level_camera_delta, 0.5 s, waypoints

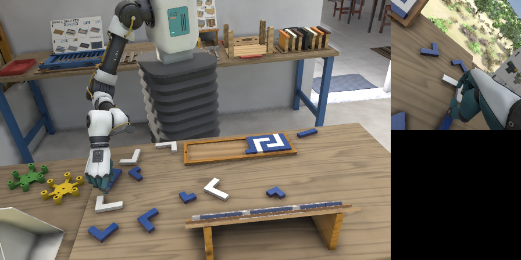R -338 668 767, -1 100 2, 1 2 -100, 16, tips 18 25 106, 17 69 108, 6 43 74, -10 40 66, -21 39 59. Base. Camera 1536, -4 52 85, 100 8 0

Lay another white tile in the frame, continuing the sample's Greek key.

R493514444498483500501i500500499m500501499l500500500 B500500500
